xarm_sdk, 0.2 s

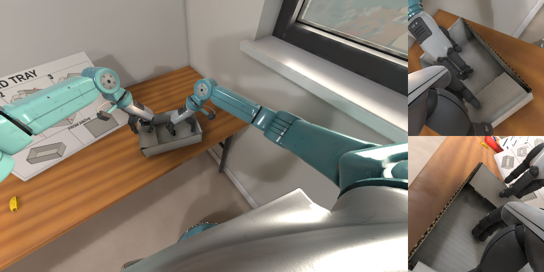R 541 -81 17, 1 1 -100, 17 98 1, 65, tips 16 5 124, 21 85 125, 5 85 125. L 558 71 73, 0 34 -94, 0 94 34, 17, tips 15 -27 125, 14 -73 126, 6 -44 73. Base. Camera 150 -26 527, 53 -21 -82, -37 -93 0
right.set_servo_cartesian([541.4, -80.6, 16.7, 179.5, 0.3, 170.0])
right.set_gripper_position(578)
right.move_thumb(16.1, 4.9, 124.0)
right.move_index(21.0, 85.1, 125.2)
right.move_middle(4.5, 85.4, 124.9)
left.set_servo_cartesian([557.8, 71.5, 73.4, 159.9, -0.2, 179.8])
left.set_gripper_position(151)
left.move_thumb(14.7, -26.5, 124.5)
left.move_index(13.9, -73.1, 126.3)
left.move_middle(6.5, -44.0, 73.3)
base.move(0.0, 0.0, 0.0)

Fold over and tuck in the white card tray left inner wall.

right.set_servo_cartesian([539.6, -83.3, 1.0, 179.9, -0.2, 169.9])
right.set_gripper_position(570)
right.move_thumb(15.1, 6.9, 124.3)
right.move_index(21.0, 86.7, 125.3)
right.move_middle(4.4, 86.1, 125.6)
left.set_servo_cartesian([559.3, 73.0, 59.7, 162.5, -0.1, 180.6])
left.set_gripper_position(168)
left.move_thumb(14.8, -26.1, 124.6)
left.move_index(13.3, -75.6, 126.5)
left.move_middle(6.4, -43.8, 73.7)
base.move(0.0, 0.1, 0.0)
